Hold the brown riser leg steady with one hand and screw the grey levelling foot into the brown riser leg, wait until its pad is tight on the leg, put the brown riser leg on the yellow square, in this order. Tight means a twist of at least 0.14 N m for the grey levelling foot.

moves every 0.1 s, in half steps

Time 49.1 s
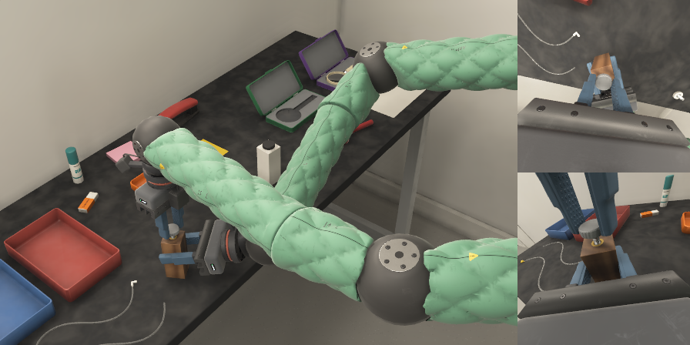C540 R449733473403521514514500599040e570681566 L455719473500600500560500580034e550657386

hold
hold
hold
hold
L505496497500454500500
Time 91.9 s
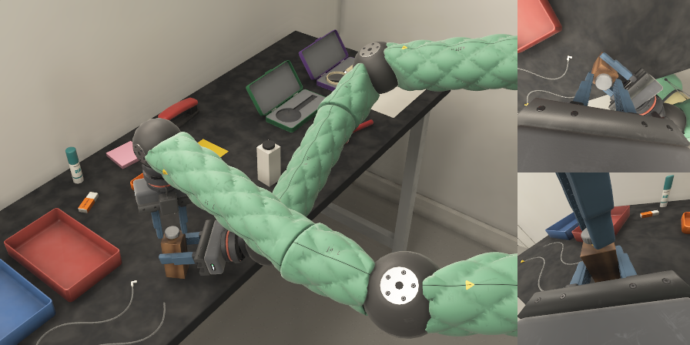C540 R449733473403521514514500599040e570681566 L455720473500600500596500527037e553671391

L504496498501486502500
L503494496501544502500e498480528
L504496498500590500500
L504496498500610500500
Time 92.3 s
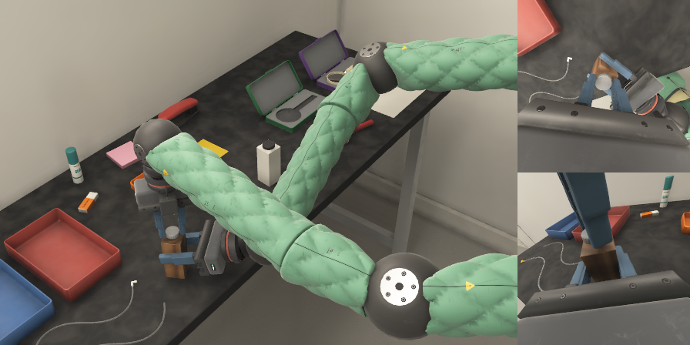C540 R449733473403521514514500599040e570682566 L455720473500600500599500514029e553670390

L504496498500614500500e501474529
L504496498500614500500
L504496498500614500500
L504496498500612500500
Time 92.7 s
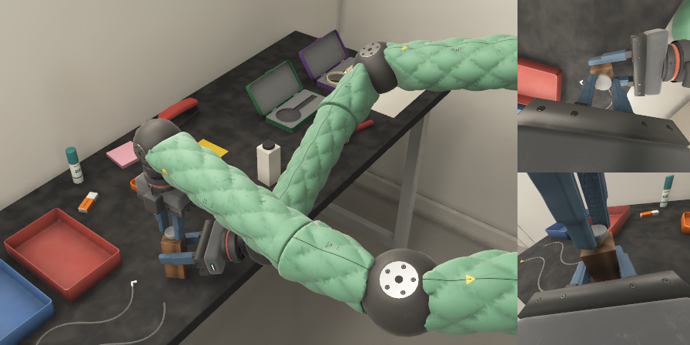C540 R449733473403522514514500599040e570682566 L455721473500600499583500444029e552667389

L504496498502612499500e503482530
L504496498502612499500
L504496498500612500500
L504496498501612502500e502486530
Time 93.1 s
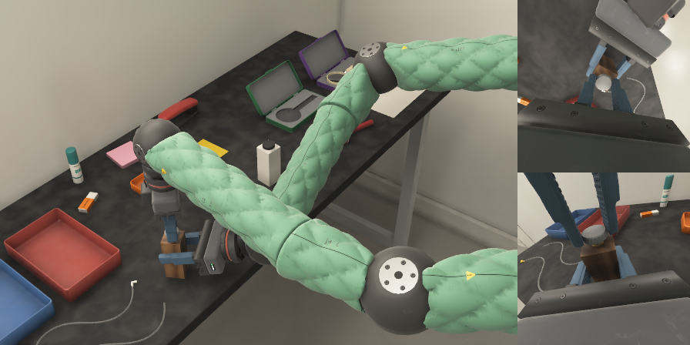C540 R449733473403522514514500599040e570682566 L455721473500600499505499400029e551665388

L504496498503612501500
L504496498502616499500
L504496498502614499500e502484537
L504496500502614499500
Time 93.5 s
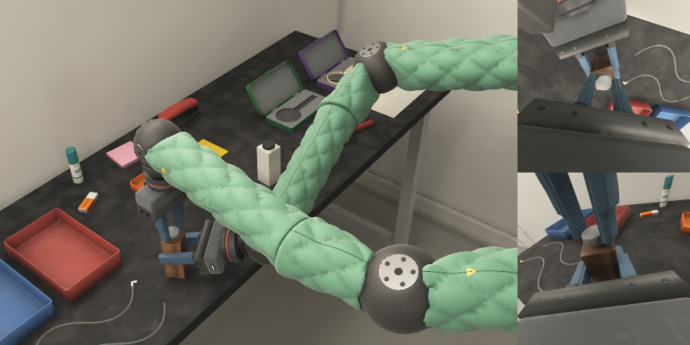C540 R449733474403522514514500599040e570681566 L455721473500600499430499429029e551663387

L504496498502612499500
L504496500500614500500
L504496500502614499500e504488536
L504496500502614499500
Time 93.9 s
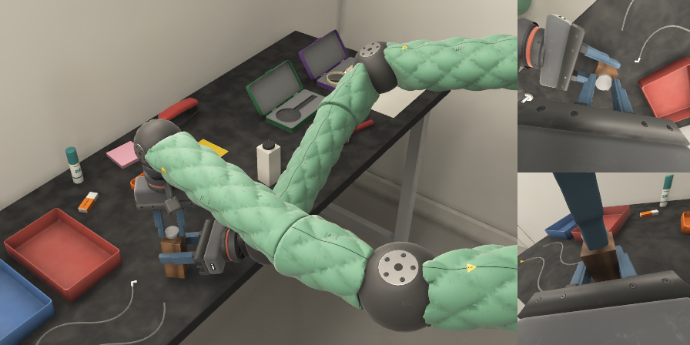C540 R449733474403522514514500599040e570682566 L455721473499600500400500503029e550661387

L504496498502614499500
L504496500500612500500
L504496500500614500500e506490539
L506496499500612500500
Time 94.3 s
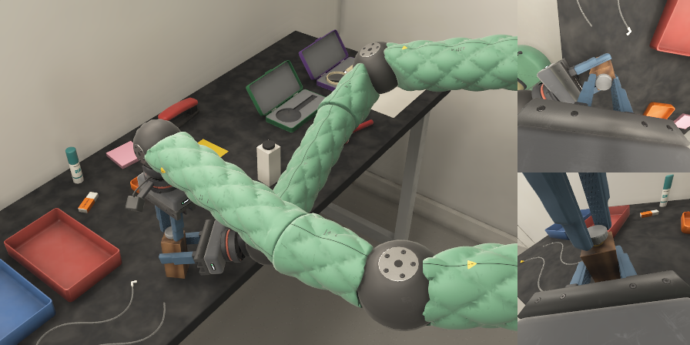C540 R449733474403522514514500599040e570682566 L455721473500600500434500575029e550660387

L505496497500616500500
L504496498500614500500
L504496498500614500500e504492540
L504496500500612500500
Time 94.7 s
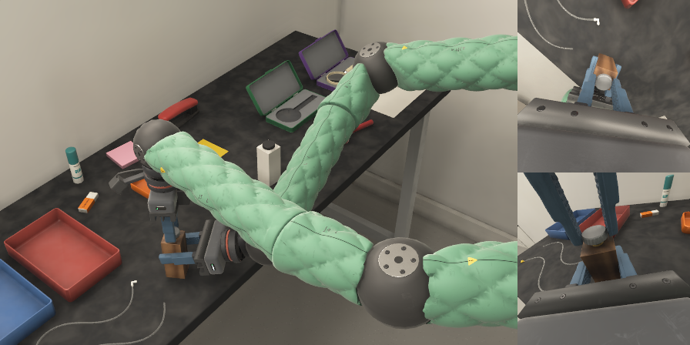C540 R449733473403522514514500599040e570682566 L455721473500600500502500600029e550659386

L506496499500604500515
L505496497500572500508
L504496498502530499500
hold
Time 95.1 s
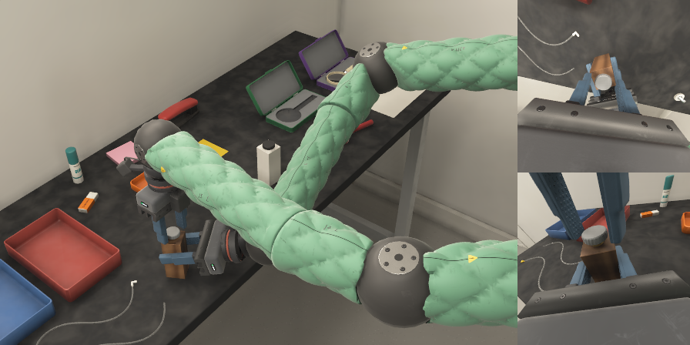C540 R449733473403521514514500599040e570682566 L455721473500600500559500580044e550658386

L504496498500500500500
hold
hold
hold
hold
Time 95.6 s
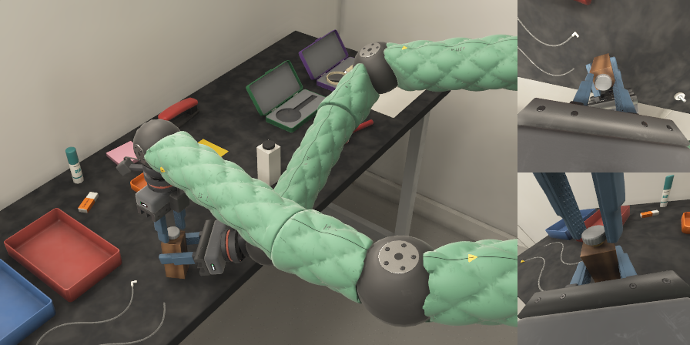C540 R449733473403521514514500599040e570682566 L455721473500600500560500580037e550658386

L505496497500454500500
L505496497500408500500e508502539
L504496498500386500500
L504494498500386500500
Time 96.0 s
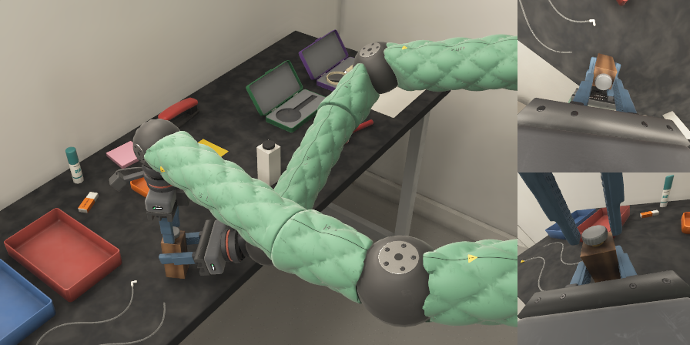C540 R449733473403521514514500599040e570682566 L455721473500600500512500599037e550658386

L505496497500384500500
L505498497500386500500e508502539
L504498498500386500500
L503494496501386502500
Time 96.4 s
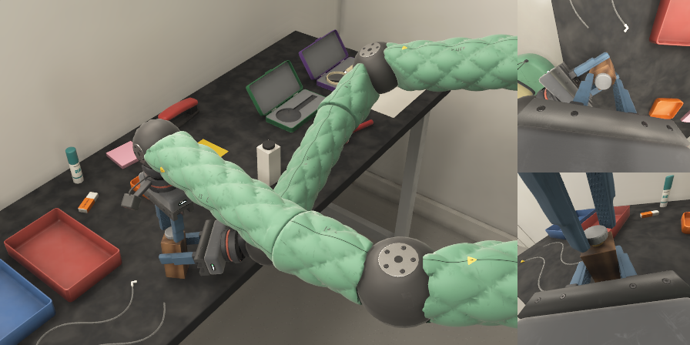C540 R449733473403521514514500599040e570682566 L455721473500600500427500568037e550659387

L505496497500384500500
L505496497500386500500
L504496500500386500500e508502543
L503496496500388500500
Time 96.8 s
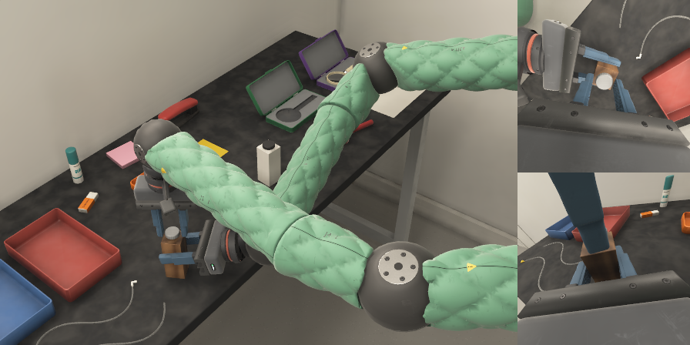C540 R449733473403521514514500599040e570682566 L455721473500600500400500492037e550662387

L503496496500384500500
L504496498501386502500
L505498497500386500500e510502538
L505496497500384500500
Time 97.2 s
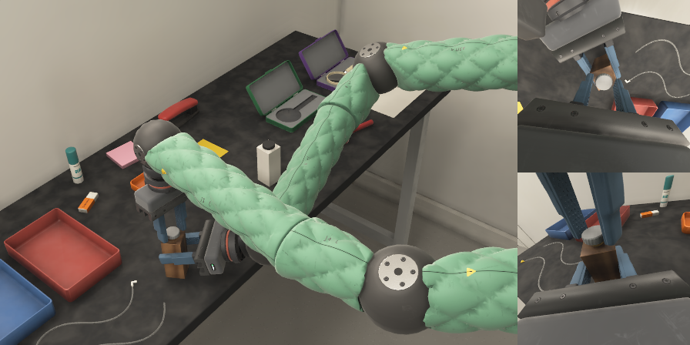C540 R449733473403521514514500599040e570682566 L455721473500600500440500420037e551664387

L504494498500384500500
L504496498500388500500e509502542
L504496498501388502500
L504496498501384502500
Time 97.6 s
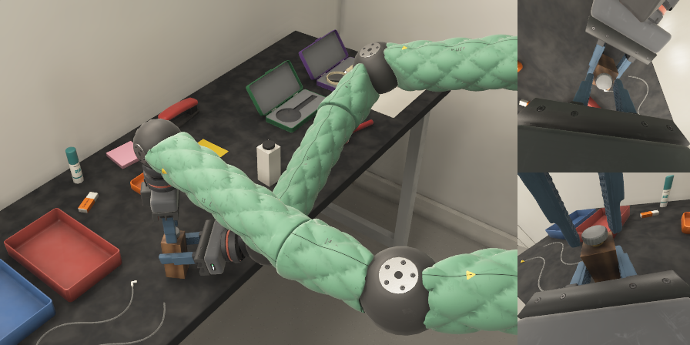C540 R449733473403521514514500599040e570682566 L455721473500600500508500400037e551665388

L504496498502386499500e509500540
L505498497502386499500
L505496497500386500500
L506496499500386500500
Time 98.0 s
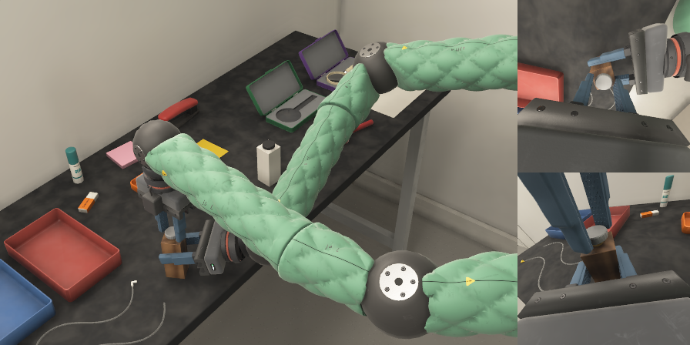C540 R449733473403521514514500599040e570682566 L455721473500600500585500447037e552668389

L504494500500384500500e507496541
L504496498500386500500
L503496496500386500500
L505498497500396500463
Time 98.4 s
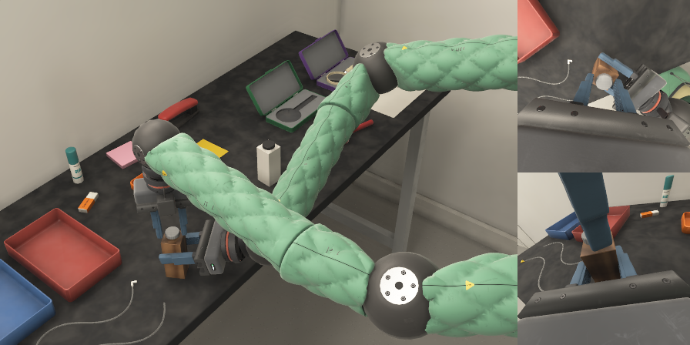C540 R449733473403521514514500599040e570682566 L455721473501600500596499527037e553670390

L504498500501434502500
L504496500501486502500e502484530
L503496496498544501500
L503496496500588500500
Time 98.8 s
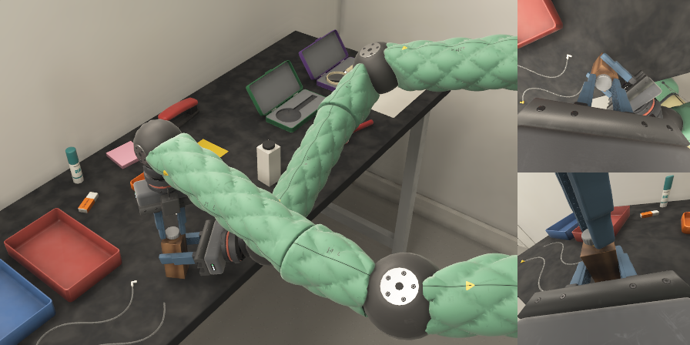C540 R449733473403521514514500599040e570682566 L455721473500600500597500524029e553670390

L503496496500610500500
L505496496500616500500e499476530
L504496498500614500500
L504496498500612500500
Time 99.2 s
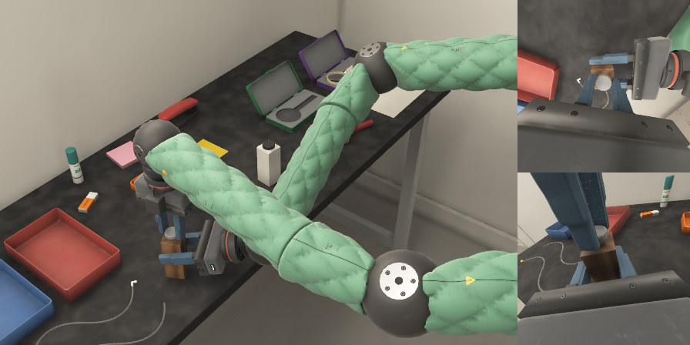C540 R449733473403522514514500599040e570682566 L455721473500600500583500444029e552668389

L504496498501614502500
L504496498501614502500e500480527
L503496496500614500500
L503496496500612500500
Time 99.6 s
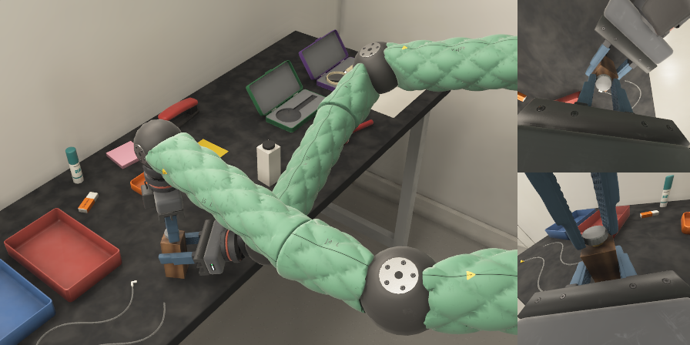C540 R449733474403522514514500599040e570682566 L455721473500600499515499401029e551665388

L504496498502614499500
L504496498502614499500
L504496498502614499500e503482534
L504496498503614501500
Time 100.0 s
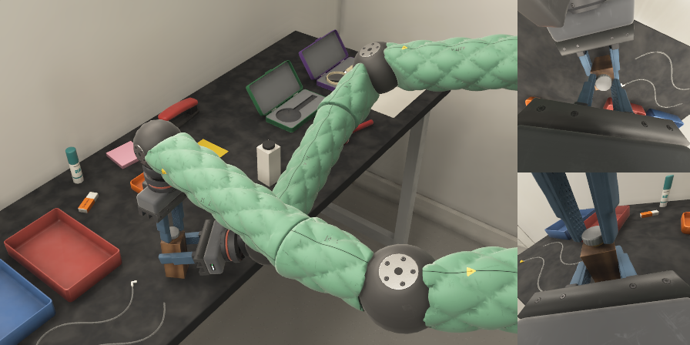C540 R449733474403522514514500599040e570682566 L455721472500600499437500422029e551664388

L502496499503612501500
L504496500500614500500
L504496500500614500500e503486538
L504496500502612499500
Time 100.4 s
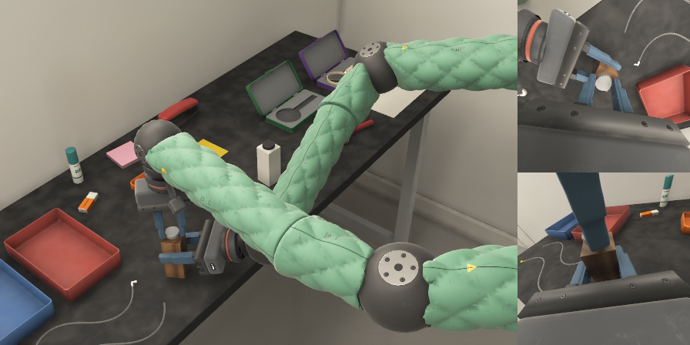C540 R449733474403522514514500599040e570682566 L455721472499600499401499483029e550662387

L504496500502612499500
L504496500500614500500
L504496500500614500500e502488541
L504496500499616498500
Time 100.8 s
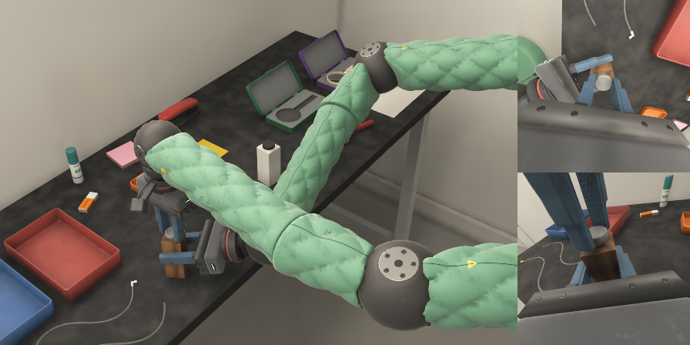C540 R449733474403522514514500599040e570682566 L455721473499600500427500569029e550660386

L504496500499614498500
L506496499500612500500
L506496499502614499500
L505496497502614499500e504494536
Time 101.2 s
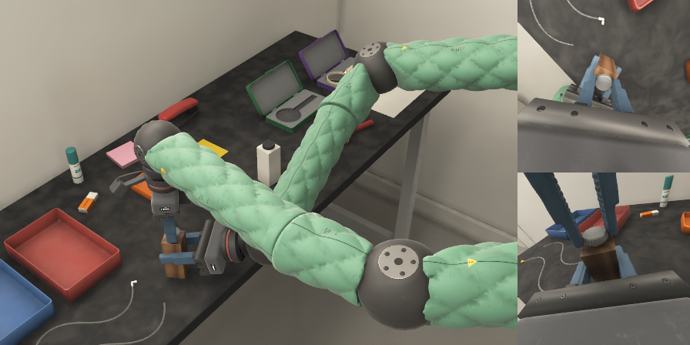C540 R449733473403521514514500599040e570682566 L455721473500600500500500600029e550660386

L506496499500614500500
L504496500500608500515
L504496500500572500508
L504496498500530500500
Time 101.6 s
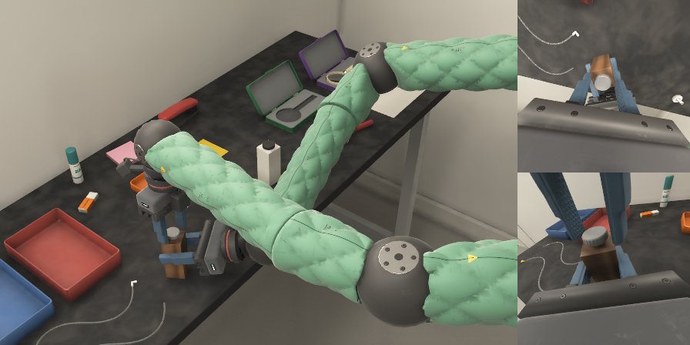C540 R449733473403521514514500599040e570682566 L455721473500600500557500582044e550658386

hold
hold
hold
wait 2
L505496497500454500500e506498539
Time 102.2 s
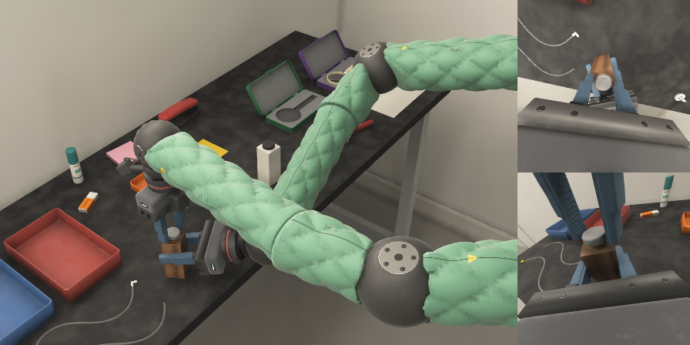C540 R449733473403521514514500599040e570682566 L455721473500600500560500580037e550658386

L505496497502408499500
L504494498500388500500
L504496498500386500500
L504496500500386500500e509504542
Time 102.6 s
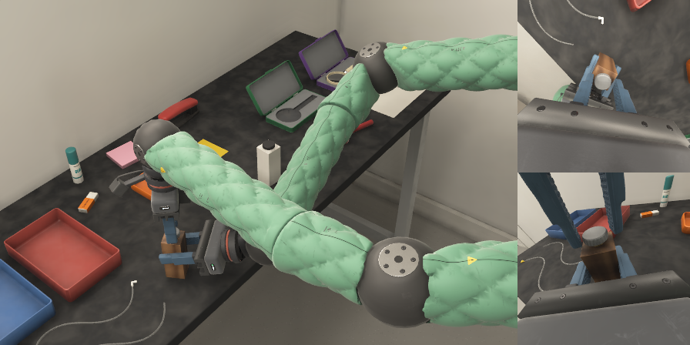C540 R449733473403521514514500599040e570682566 L455721473500600500480500598037e550659387

L505498496500386500500
L505496496500386500500
L505498497500386500500e510506538
L504496498500386500500
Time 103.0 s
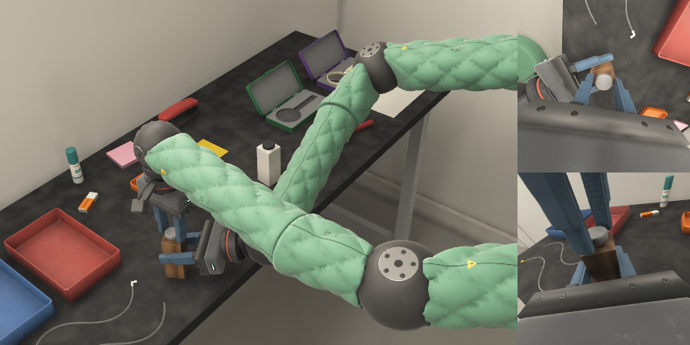C540 R449733473403521514514500599040e570682566 L455721473500600500414500552037e550661387

L504494498500386500500
L504496498500384500500
L504496498500386500500e509500540
L504496498500384500500
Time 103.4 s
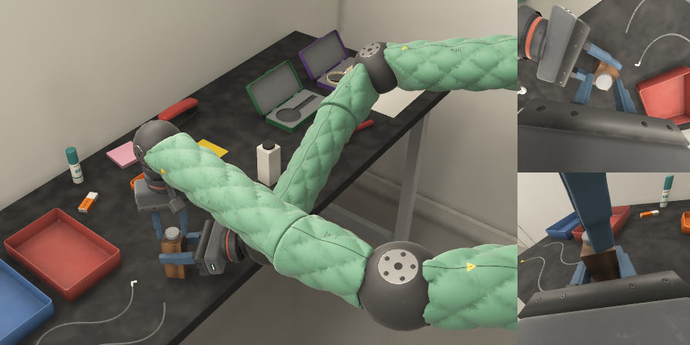C540 R449733473403521514514500599040e570682566 L455721473500600500402500482037e551662387

L504494498501384502500
L505496497501386502500
L505498497500386500500e509504540
L504496498500386500500
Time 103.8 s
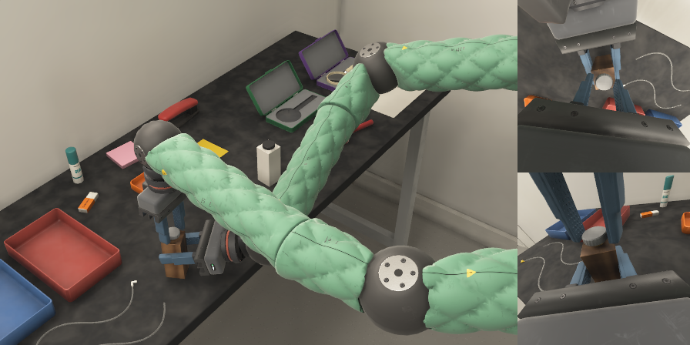C540 R449733473403521514514500599040e570682566 L455721473500600500457500410037e551664387

L504494498500386500500
L505496497502384499500e508502539
L505498497502384499500
L503496496500388500500
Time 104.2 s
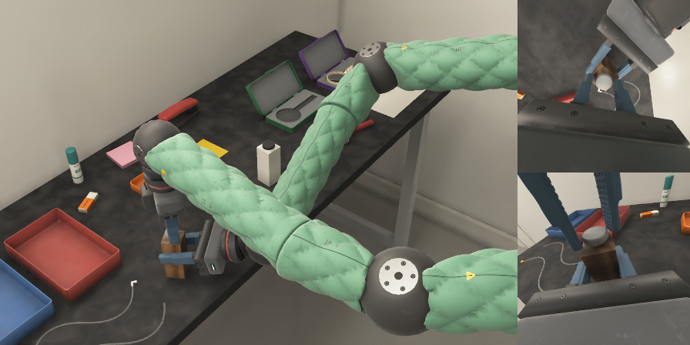C540 R449733473403521514514500599040e570682566 L455721473500600500529500404037e551665388

L504498498500386500500
L504496500501388502500e505500538
L506496499501386502500
L504494498500384500500
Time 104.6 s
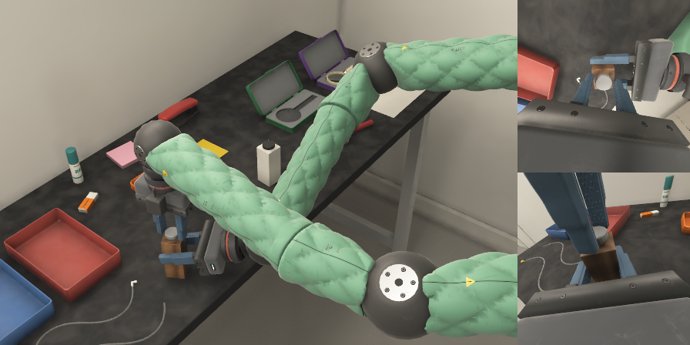C540 R449733473403521514514500599040e570682566 L455721473500600500594500466037e552668389

L504496498500388500500
L504496500500386500500e507494541
L505496497500394500463
L505494496500434500500
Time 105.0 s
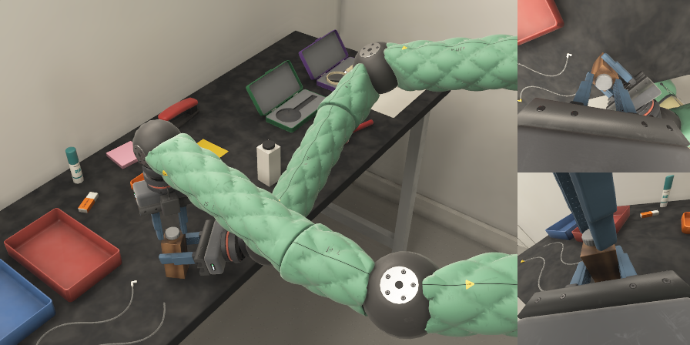C540 R449733473403521514514500599040e570682566 L455721473500600500591500541037e553670390

L505498497500484500500
L504496498501544502500
L504494498501588502500
L503494496500608500500
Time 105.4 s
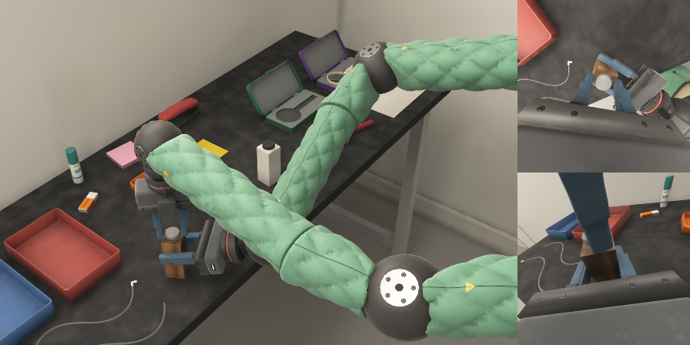C540 R449733473403521514514500599040e570682566 L455721473500600500600500503037e553670389

L504496498500614500500e498472532
L504496498500614500500
L504496498500614500500
L504496498500614500500
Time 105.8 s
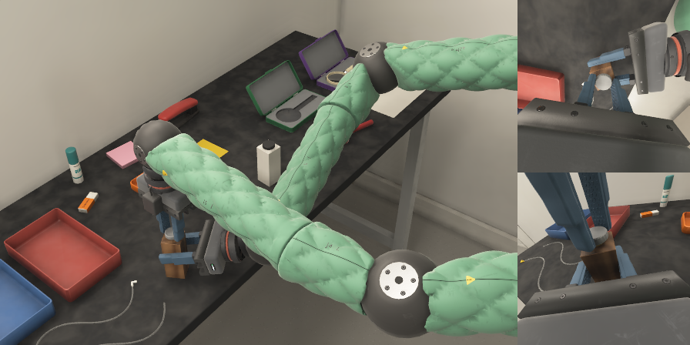C540 R449733473403521514514500599040e570682566 L455721473500600500577500436029e552667389

L504496498500614500500e502480535
L504496498500614500500
L504496498500614500500
L504496498500614500500
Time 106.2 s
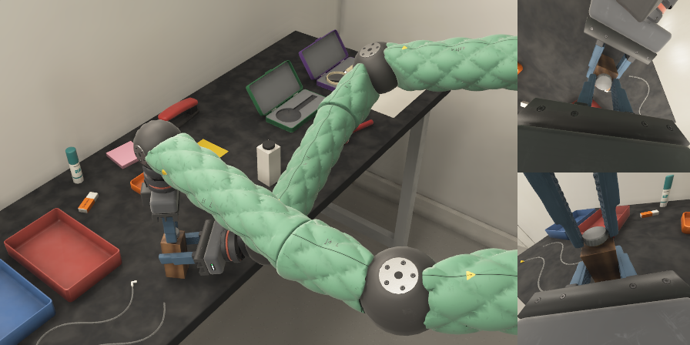C540 R449733474403522514514500599040e570682566 L455721473500600500495500400029e551665388

L504496498500614500500e503482534
L504496498500612500500
L504496498500614500500
L504496498500616500500
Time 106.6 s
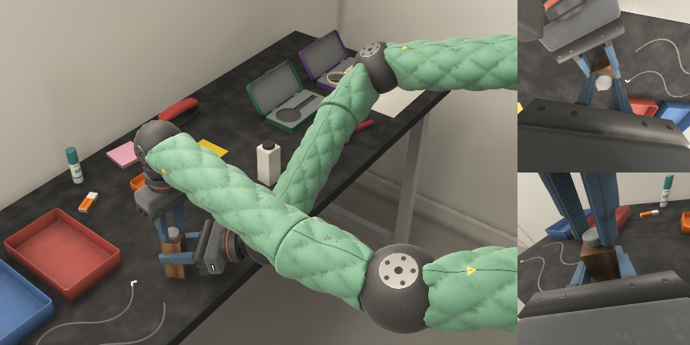C540 R449733474403522514514500599040e570682566 L455721473500600500430499428029e551663387

L504496498502614499500e504488536
L505496497500612500500
L506496499500612500500
L504496500500614500500e504490540
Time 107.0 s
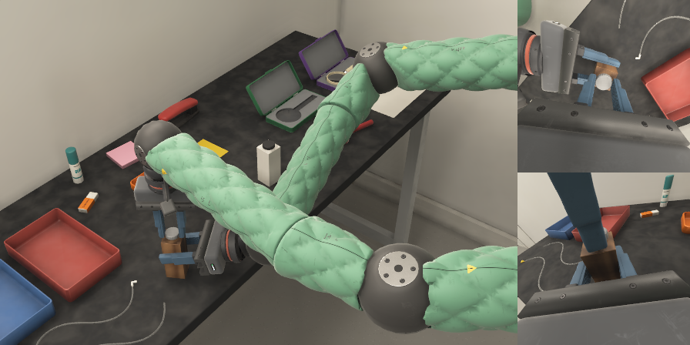C540 R449733473403521514514500599040e570682566 L455721473499600500401499513029e550662386

L504496500499614498500
L504496498500614500500
L504496498500612500500e505492538
L504496498500612500500
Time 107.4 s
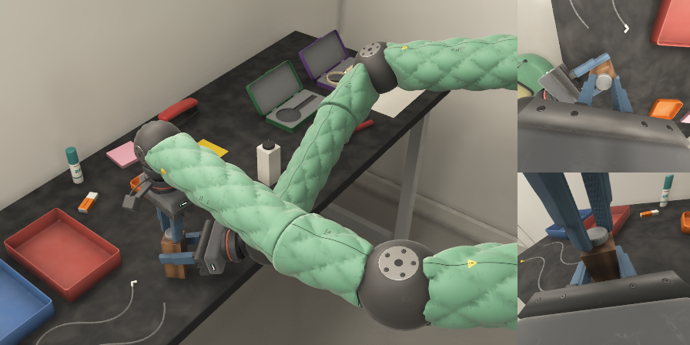C540 R449733473403522514514500599040e570682566 L455721473500600500443500582029e550660386

L504496498500616500500
L506498499500614500500e503494538
L505496497500614500500
L504496498500612500500
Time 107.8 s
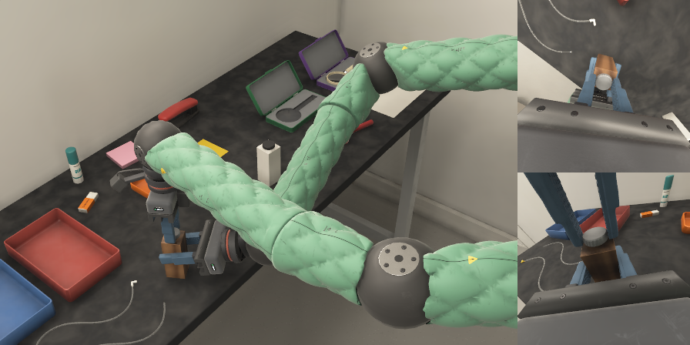C540 R449733473403521514514500599040e570682566 L455721473499600500521500598029e550658386

L504498498500608500514
L504496498500570500508
L504496498500528500500
hold
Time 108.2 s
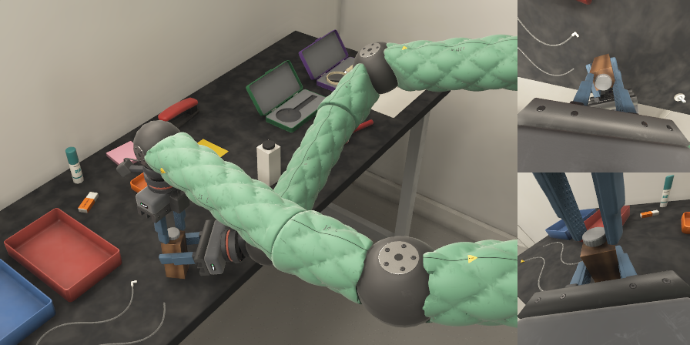C540 R449733473403521514514500599040e570682566 L455721473500600500560500580037e550658386

hold
L505496497500500500500
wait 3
L504496498500454500500e509498540
L504496498500408500500
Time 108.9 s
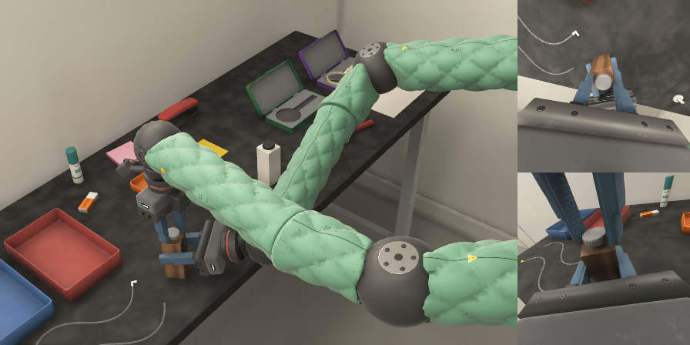C540 R449733473403521514514500599040e570682566 L455722473500600500550500586037e550658386

L504496498500386500500
L505496497500386500500e510506538
L505496497501384502500
L503494496501386502500
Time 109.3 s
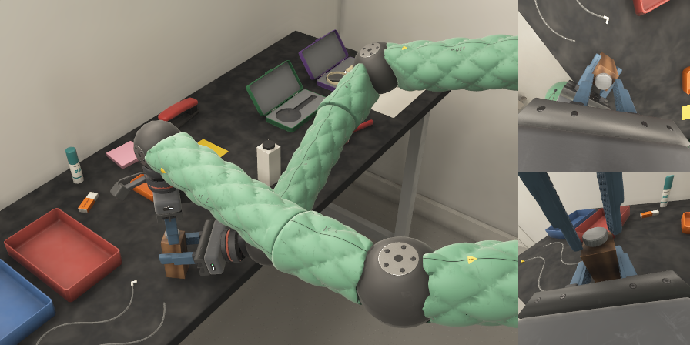C540 R449733473403521514514500599040e570682566 L455721473500600500470500595037e550659386

L504498498502386499500
L504498498500388500500e508500543
L505496497500388500500
L503492496500384500500
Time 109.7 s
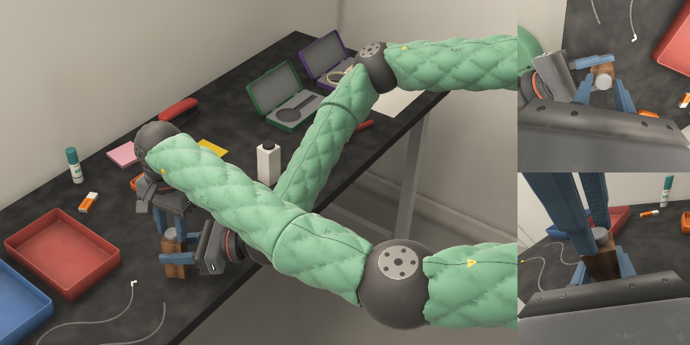C540 R449733473403521514514500599040e570682566 L455721473499600500409500542037e550660386

L505498497502386499500
L504496500500386500500
L504496498500388500500e508502543
L504496498500386500500
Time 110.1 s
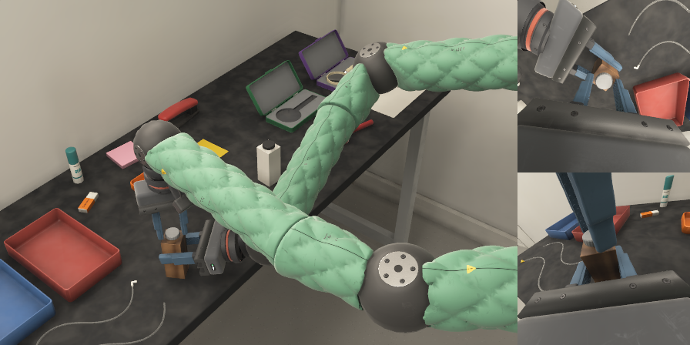C540 R449733473403521514514500599040e570682566 L455721473500600500407500462037e551663387

L505496496500384500500
L505498497500386500500e509502540
L504496498500386500500
L504494498500384500500
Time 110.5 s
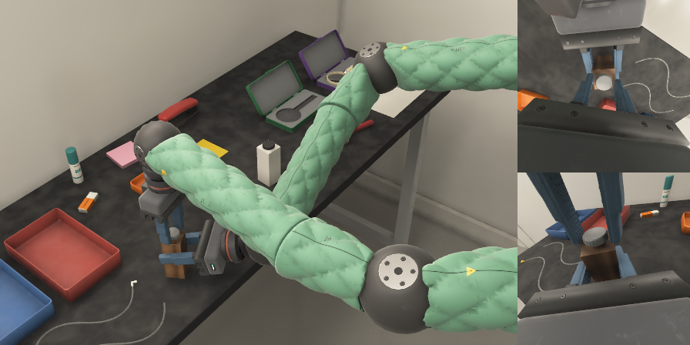C540 R449733473403521514514500599040e570682566 L455722473500600500456500410037e551664388

L505496497500384500500
L504496498501386502500e507502537
L504498498501386502500
L504496498501386502500
